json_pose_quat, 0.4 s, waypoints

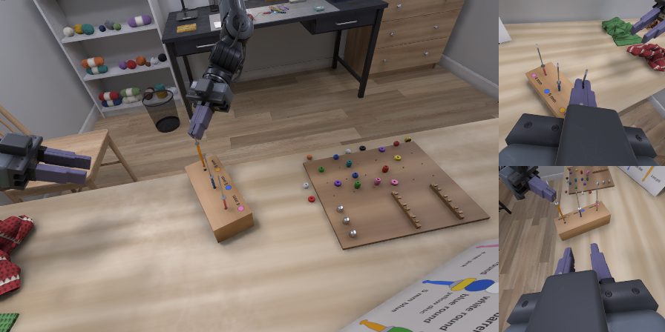R 211 -225 191, 6 85 -52, 100 -7 0, 30. L 153 3 167, 71 -57 -42, -63 -78 0, 2. Base. Camera 648 17 512, -70 14 -70, 29 95 -10
{"right": {"position": [0.211, -0.225, 0.191], "rotation": [0.331, -0.639, -0.595, -0.358], "gripper": 0.030}, "left": {"position": [0.153, 0.003, 0.167], "rotation": [0.180, 0.795, -0.281, 0.507], "gripper": 0.002}, "base": [0.000, 0.000, 0.000]}

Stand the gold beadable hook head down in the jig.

{"right": {"position": [0.210, -0.225, 0.191]}, "left": {"position": [0.152, 0.003, 0.160], "rotation": [0.181, 0.795, -0.282, 0.506], "gripper": 0.000}}
